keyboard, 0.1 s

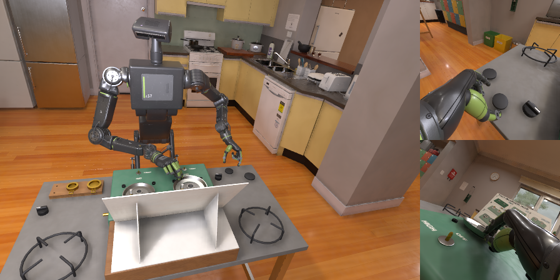R -67 714 861, 59 61 -53, 40 -79 -47, 0, tips 15 41 122, 24 51 126, 6 54 125, -10 42 56, -22 42 51. L 207 750 1077, -15 77 -62, -97 1 24, 44, tips 15 -6 124, 15 -87 126, 6 -44 74, -10 -40 66, -22 -39 60. Camera 799, 5 50 87, 99 -11 0

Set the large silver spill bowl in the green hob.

R> f2 w1 L> x1
